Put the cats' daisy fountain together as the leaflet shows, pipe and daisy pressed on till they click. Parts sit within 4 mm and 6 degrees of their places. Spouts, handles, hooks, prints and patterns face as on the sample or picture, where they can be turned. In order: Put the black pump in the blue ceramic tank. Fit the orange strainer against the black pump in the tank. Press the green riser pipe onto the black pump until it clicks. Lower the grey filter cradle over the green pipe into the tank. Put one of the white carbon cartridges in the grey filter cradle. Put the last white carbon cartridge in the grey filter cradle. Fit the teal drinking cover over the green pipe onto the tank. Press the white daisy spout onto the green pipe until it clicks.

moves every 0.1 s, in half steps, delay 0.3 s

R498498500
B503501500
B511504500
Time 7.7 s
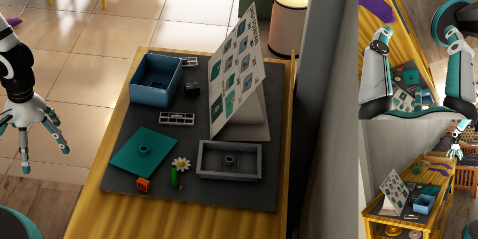C541 R415755518500600500495500600158t500410647i585472647m553573647r447573647l415472647e359614552

B522507500
B532510500
B539513500
B544515500
B546516500
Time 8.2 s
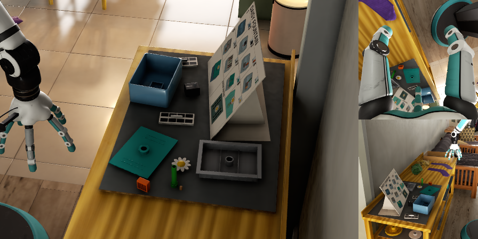C541 R420755520500600500495500600158t500410647i585472647m553573647r447573647l415472647e363614554

B545515500
B541514500
B536511500
B528509499
B517506500
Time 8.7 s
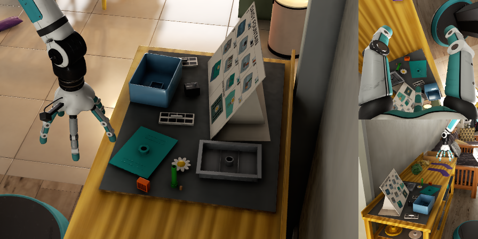C541 R445755530500600500495500600158t500410647i585472647m553573647r447573647l415472647e386614563

B507502500
hold
hold
hold
hold
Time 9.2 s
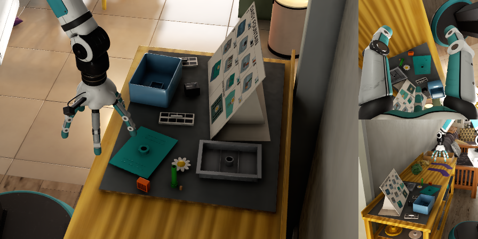C541 R455755534500600500495500600158t500410647i585472647m553573647r447573647l415472647e399614568

hold
hold
hold
hold
R498502500
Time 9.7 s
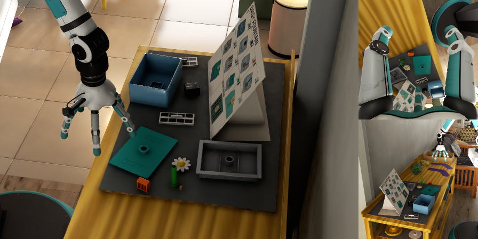C541 R455755533500600500495500600158t500410647i585472647m553573647r447573647l415472647e399614568

R498510500e500512500
R498522500e498524500
R498532500e498536502
R498542500e500542500
R498550500e506546498
R498550500e506544496
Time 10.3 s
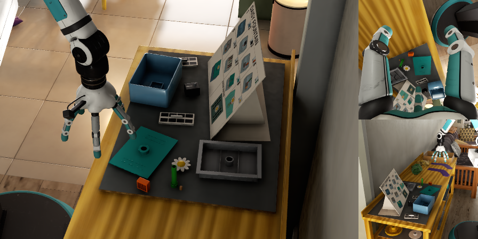C541 R455758533500600500495500600158t500410647i585472647m553573647r447573647l415472647e399617567

R498544500e502542498
R496538500e498540500
R496534500e496538502
R498536500e498540502
R498540500e500542500
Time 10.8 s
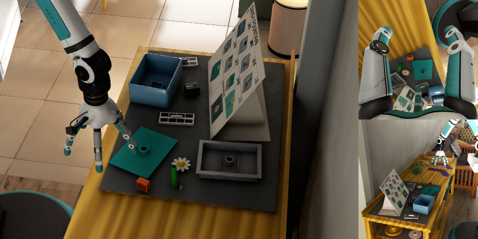C541 R455771533500600500495500600158t500410647i585472647m553573647r447573647l415472647e400629567

R498540500e500542500
R498540500e500540500
R498540500e502542500
R498538500e500540500
R498536500e498540502
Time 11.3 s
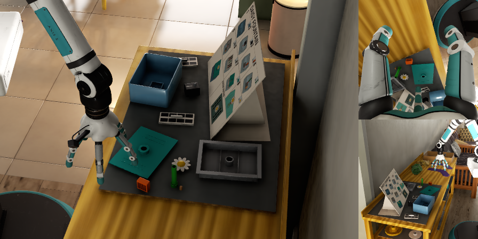C541 R455782533500600500495500600158t500410647i585472647m553573647r447573647l415472647e400640567

R498538500e498540502
R498540502e500542500
R498532502e496538502
R498522500e492530504
hold
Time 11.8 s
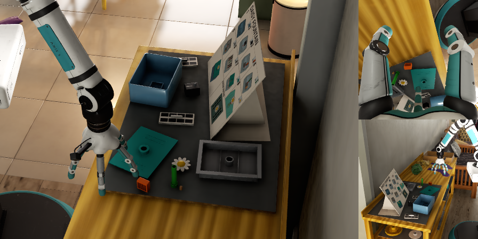C541 R455793533500600500495500600158t500410647i585472647m553573647r447573647l415472647e400652567

hold
hold
hold
R498500500
R498500502t500501500i499500500m499499500r501499500l501500500
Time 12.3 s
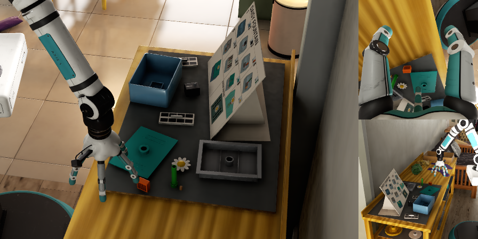C541 R455798533500600500495500600158t500410647i585472647m553573647r447573647l415472647e399658568

R505500514500508500500t500504500i496501500m497496500r503496500l504501500
R513500530500520502500t500508500i493502500m496494500r504494500l507502500
R526500553500534502500t500510500i491503500m495493500r505493500l509503500
R539500575500548502500t500510500i490503500m494492500r506492500l510503500
R546502590500558504500t500508500i490504500m494492500r506492500l510504500
R550504598498564504500t500506500i490504500m494491500r506491500l510504500
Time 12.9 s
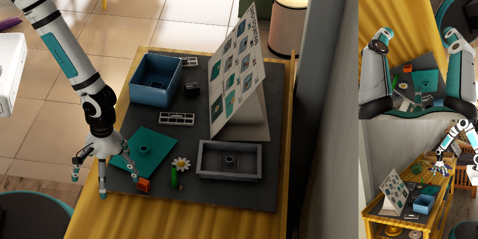C541 R456798536499600500502500600154t500415647i581473647m550569647r450569647l419473647e400658569

R550504600498568504500t500505500i490504500m494491500r506491500l510504500
R552502600498568504500t500506500i490503500m494491500r506491500l510503500
R550502598498568504500t500506500i490503500m493491500r507491500l510503500
R552502598498568502500t500508500i489503500m493491500r507491500l511503500
R552502598498570502500t500508500i489503500m493491500r507491500l511503500
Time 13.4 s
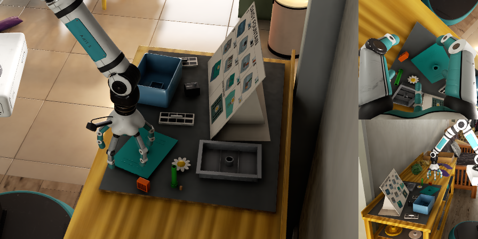C541 R469799560495600500553503585124t500428647i566479647m541556647r459556647l434479647e407660579

R552500596498570504500t500509500i489503500m493491500r507491500l511503500
R554500596496570504500t500509500i489504500m493491500r507491500l511504500
R554502596496570504500t500508500i489504500m493491500r507491500l511504500
R552502598494572504500t500509500i495502500m497495500r503495500l505502500
R552502596494572504500t500510500i495502500m497495500r503495500l505502500
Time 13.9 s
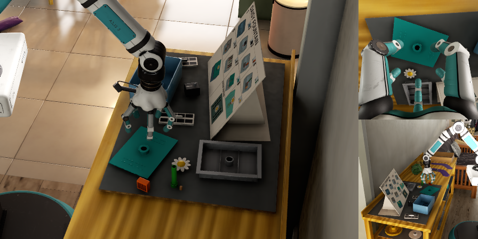C541 R483800587491600500593508535094t500440647i550484647m531542647r469542647l450484647e417665590

R552504596494572504500t500511500
R552508596492574504500t500503499i495502499m497496499r503496499l505502499
R552510596492574504500t500511496i483505494m490486494r510486494l517505494
R550512596492574504500t500503500i500500499m500500499r500500499l500500499
R548516596490574504500t500505500i495501499m497496499r503496499l504501499
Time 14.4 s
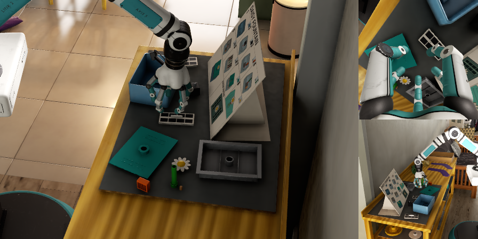C541 R498801614487599501594513469069t500455647i540487647m524533647r476533647l460487647e427676602

R546522596490572504500t500498502i508497503m505507503r495507503l492497503
R542526590490564502500
R535526583492554502500
R525522565494540502500
R516516541496526500500i501500500l499500500
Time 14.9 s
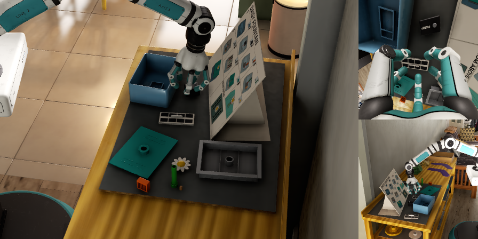C541 R512806641483598502552510415056t500461646i533489645m520528645r480528645l467489645e436695615

R507506520500514498500
hold
hold
R498498498
hold
